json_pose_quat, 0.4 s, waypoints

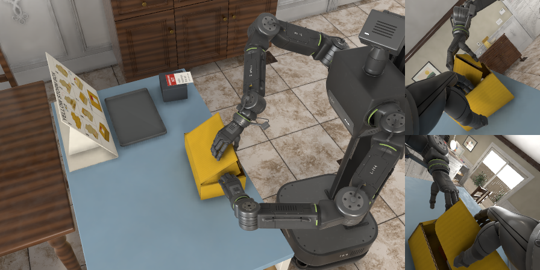R 576 49 960, 20 11 -97, 86 45 23, 75, tips 14 -6 104, 18 84 104, 3 81 105, -10 81 103, -23 80 90. L 588 160 898, 4 -49 -87, -4 87 -49, 60, tips 13 -3 104, 17 -75 105, 3 -76 105, -10 -76 102, -23 -76 91. Base. Camera 867 895 2046, -16 -65 -74, -97 25 -1
{"right": {"position": [0.576, 0.049, 0.960], "rotation": [0.059, 0.515, 0.849, 0.102], "gripper": 0.075, "thumb": [0.014, -0.006, 0.104], "index": [0.018, 0.084, 0.104], "middle": [0.003, 0.081, 0.105], "ring": [-0.010, 0.081, 0.103], "little": [-0.023, 0.080, 0.090]}, "left": {"position": [0.588, 0.160, 0.898], "rotation": [0.013, -0.026, 0.967, -0.254], "gripper": 0.060, "thumb": [0.013, -0.003, 0.104], "index": [0.017, -0.075, 0.105], "middle": [0.003, -0.076, 0.105], "ring": [-0.010, -0.076, 0.102], "little": [-0.023, -0.076, 0.091]}, "base": [0.000, 0.000, 0.000]}

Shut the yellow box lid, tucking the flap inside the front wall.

{"right": {"position": [0.572, 0.050, 0.936], "rotation": [0.053, 0.513, 0.852, 0.090], "gripper": 0.057, "thumb": [0.012, 0.003, 0.105], "index": [0.018, 0.077, 0.107], "ring": [-0.010, 0.081, 0.102], "little": [-0.023, 0.081, 0.089]}, "left": {"position": [0.589, 0.161, 0.888], "rotation": [0.007, -0.027, 0.970, -0.241], "gripper": 0.045, "middle": [0.003, -0.057, 0.103], "little": [-0.023, -0.077, 0.091]}}
